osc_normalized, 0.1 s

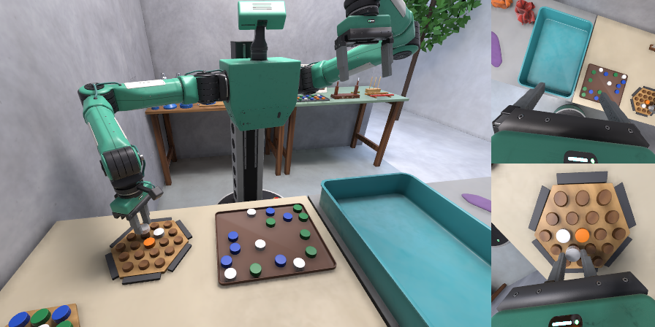R 533 -535 836, 0 1 -100, 86 -51 -1, 30. L 620 58 1230, 39 1 -92, -4 -100 -3, 110. Base. Camera 1081 -391 1313, -83 26 -50, 30 95 -1

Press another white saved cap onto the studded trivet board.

[0.002, -0.003, -0.009, 0.000, 0.000, 0.000, 1.00, 0.000, 0.000, 0.000, 0.000, 0.000, 0.000, -1.00, 0.000, 0.000, 0.000]
